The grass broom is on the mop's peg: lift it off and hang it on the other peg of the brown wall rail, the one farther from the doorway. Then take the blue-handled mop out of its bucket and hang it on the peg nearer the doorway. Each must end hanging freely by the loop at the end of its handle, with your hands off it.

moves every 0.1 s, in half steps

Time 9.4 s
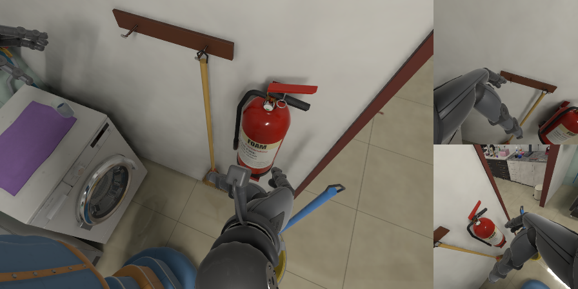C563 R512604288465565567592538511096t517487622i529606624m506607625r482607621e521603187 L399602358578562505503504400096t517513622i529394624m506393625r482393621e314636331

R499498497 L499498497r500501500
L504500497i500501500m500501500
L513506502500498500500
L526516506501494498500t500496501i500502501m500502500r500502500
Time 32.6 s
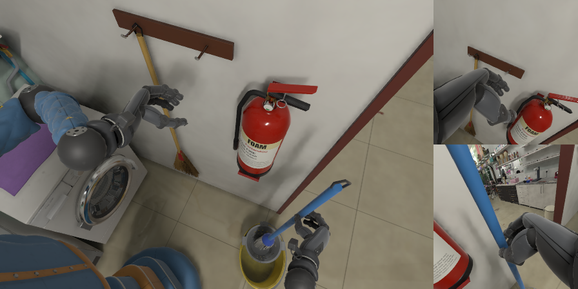C563 R564701291483562576598500522014t515532623i525563625m506561625r487556621e509645187 L478619334577560522527500404046t517484624i526422625m506422624r485422621e393623342

R495418497t508537482
R496414498i498474488
R496416500t509537482
R494418499
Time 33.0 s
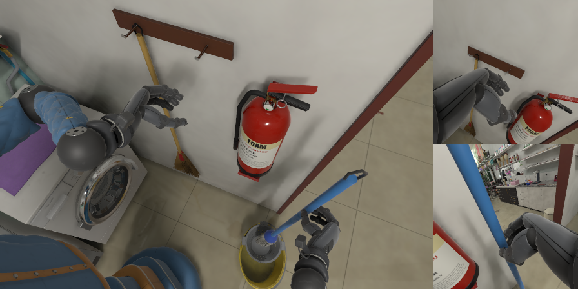C563 R564682291483562576598500522013t515532623i525563625m506561625r487556621e512640181 L478619334577560522527500404046t517484624i526422625m506422624r485422621e393623342

R491422500
R487432505
R477442511502500501500
R467456517502504501500
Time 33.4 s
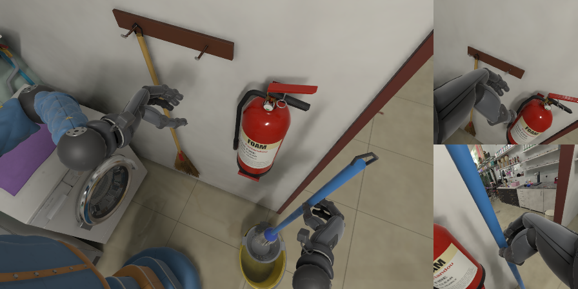C563 R561669293483562577598500521013t515532623i525563625m506561625r487556621e515636178 L478619334577560522527501404046t517484624i526422625m506422624r485422621e393623342

R458468522500510500500
R447482527500512500500
R442488532503510499500
R435492537503510499500e485524535
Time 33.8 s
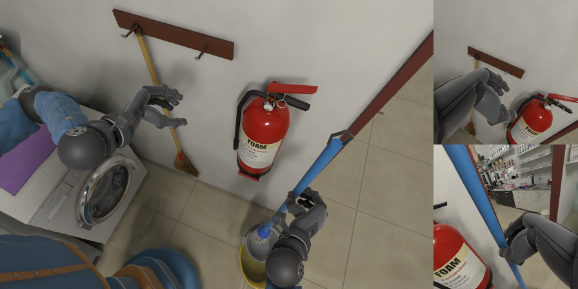C563 R550666300490562578599500513013t515532623i525563625m506561625r487556621e512640182 L478619334577560522527500404046t517484624i526422625m506422624r485422621e393623342

R432494538500512500500e487518540
R448492530500508500500e504486533
R467494517502504501500e523448520
R477494511e532420520
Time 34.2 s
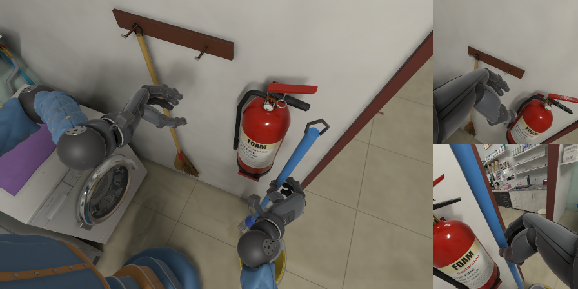C563 R541666306494562579600500508013t516532623i525563625m506561625r487556621e513637188 L478619334577560522527500404046t517484624i526422625m506422624r485422621e393623342

R481496506500504500500e532402525
R485494504e524404532
R485496504500504500500e513420537
R483494507500504500500e504442533
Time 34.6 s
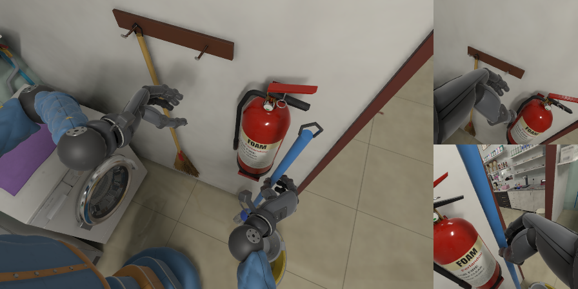C563 R538666308496562579600500505013t516532623i525563625m506561625r487556621e519618194 L478619334577560522527500404046t517484624i526422625m506422624r485422621e393624342

R483492507500504500500e499466530
R471492515500506500500e493488532
R440494531500512500500t510537482e483504554
R418496545500516500500e471510577
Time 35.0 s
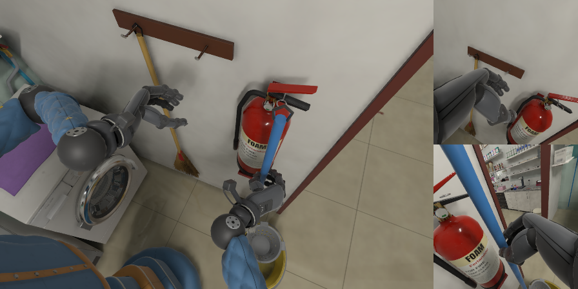C563 R529666314502562579600500498013t515532623i525562625m506561625r487556621e517614202 L478619334577560522527501404046t517484624i526422625m506422624r485422621e393623342

R410494552500516500500e462514586
R410496552500516500500e455510587
R417498546502516501500e450496589
R426502542502516501500e445502580
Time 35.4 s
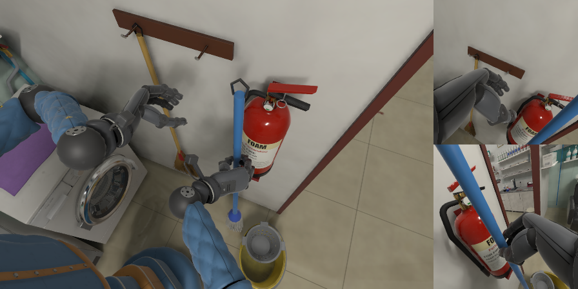C563 R511666325512562578599500486013t516532623i525562625m506561625r487556621e508615221 L478619334577560522527500404046t517484624i526422625m506422624r485422621e393624342

R436506536502512501500e448514566
R444512528502508501500
R453514524501508498500
R458512522501508498500e454536535
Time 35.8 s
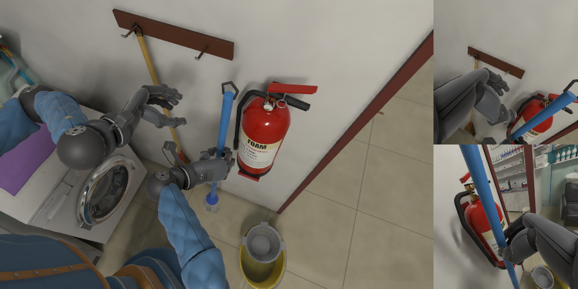C563 R499670333517562577598500478013t518532623i525563625m506560624r487556621e497619233 L478619334577560522527500404046t517484624i526422625m506422624r485422621e393624342

R463510517502506501500e459546525
R469510514502506501500i498473487m500490495e464536520
R475506510501504498500e467522522
R479504506501504498500e474510516
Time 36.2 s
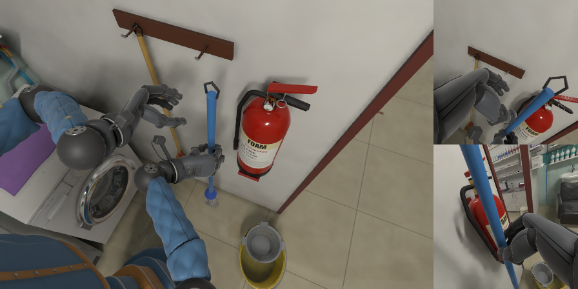C563 R493673337520561576597500474013t518531623i525563625m506560624r487556621e489626238 L477619334577560522527500404046t517484624i526422625m506422624r485422621e393624342

R488498501500502500500
hold
hold
hold
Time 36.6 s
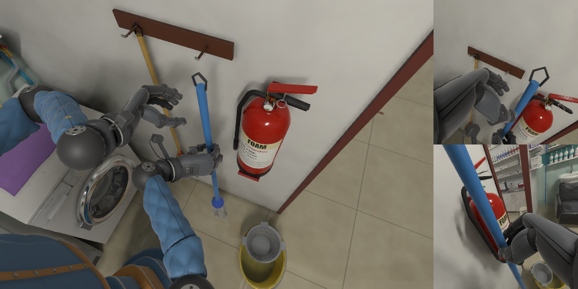C563 R492673337521562576596500474014t516532623i525562625m506561624r487556621e487626239 L478619334577560522527500404046t517484624i526422625m506422624r485422621e393623342

hold
R500496496
R504496495
R504496495502500501500
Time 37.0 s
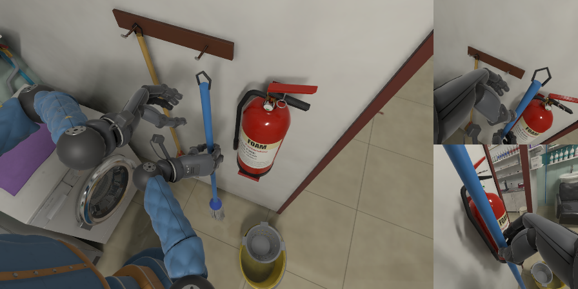C563 R493674337521562576596500474014t517532623i525562625m506561624r487556621e488626239 L477619334577560522527500404046t517484624i526422625m506422624r485422621e393623342

hold
hold
L508502497
L520508501t500497500i500503500m500502500r500503500
